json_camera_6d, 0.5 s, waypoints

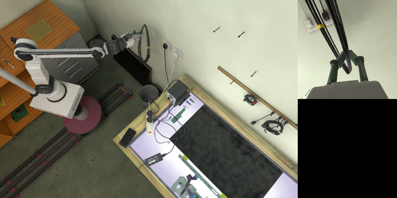R -53 -462 1296, 72 -52 45, -64 -75 17, 9. Base. Camera 2347, -6 -35 -93
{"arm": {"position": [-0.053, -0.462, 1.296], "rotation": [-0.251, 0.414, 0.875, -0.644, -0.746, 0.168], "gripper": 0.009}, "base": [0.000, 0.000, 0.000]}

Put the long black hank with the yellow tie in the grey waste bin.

{"arm": {"position": [-0.047, -0.381, 1.500], "rotation": [-0.360, 0.434, 0.826, -0.556, -0.810, 0.183], "gripper": 0.000}, "base": [0.000, 0.000, 0.000]}
